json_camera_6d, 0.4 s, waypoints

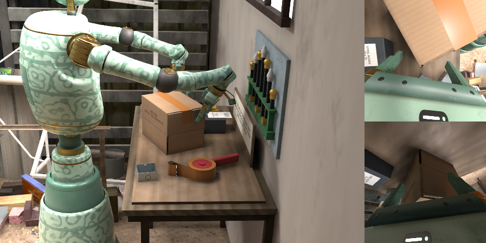R 91 -29 1969, -41 77 49, -36 36 -86, 110. L -36 -118 2180, -9 99 -4, -98 -9 18, 110. Base. Camera 1693, 2 -92 -38
{"right": {"position": [0.091, -0.029, 1.969], "rotation": [0.838, 0.530, -0.131, -0.362, 0.360, -0.860], "gripper": 0.110}, "left": {"position": [-0.036, -0.118, 2.180], "rotation": [-0.172, -0.056, -0.983, -0.981, -0.085, 0.177], "gripper": 0.110}, "base": [0.000, 0.000, 0.000]}

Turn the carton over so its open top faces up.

{"right": {"position": [0.064, -0.011, 1.984], "rotation": [0.838, 0.529, -0.131, -0.361, 0.360, -0.860], "gripper": 0.110}, "left": {"position": [-0.045, -0.088, 2.164], "rotation": [-0.169, -0.060, -0.984, -0.981, -0.089, 0.174], "gripper": 0.110}, "base": [0.000, 0.000, 0.000]}
